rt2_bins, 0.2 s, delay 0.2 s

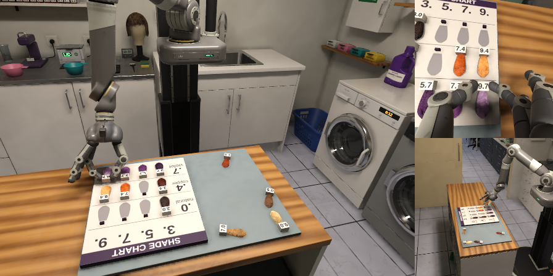R 510 -350 56, 53 -9 -84, -2 -100 9, 21, tips 0 -24 176, 30 95 177, 0 20 178, -30 95 176. Base. Camera 1218 -208 617, -81 24 -53, 26 97 4

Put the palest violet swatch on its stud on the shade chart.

0 128 128 128 128 128 128 245 128 128 128 128 128 128 128 128 128 128 128 128 128 128 128
